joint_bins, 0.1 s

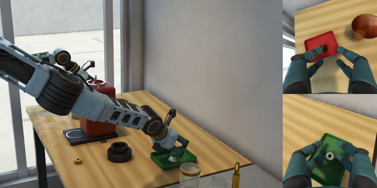R joints 50 42 -73 53 -88 19 -115, 666 -332 43, 68 23 -70, 32 -95 0, 32, tips 19 -24 131, 19 24 131, -19 24 131, -19 -24 131. L joints 29 16 -17 70 24 -56 73, 661 234 78, 61 -14 -78, -39 -91 -14, 33, tips 19 25 131, 19 -24 131, -19 -24 131, -19 24 131. Torso joints 706. Base. Camera -90 -1253 642, 53 78 -33, 83 -56 1

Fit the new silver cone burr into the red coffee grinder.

128 128 128 128 128 128 128 75 128 128 128 128 128 128 128 128 128 128 128 128 131 131 122 132 134 111 115 75 128 128 128 128 128 128 128 128 128 128 128 128 128 128 128 128
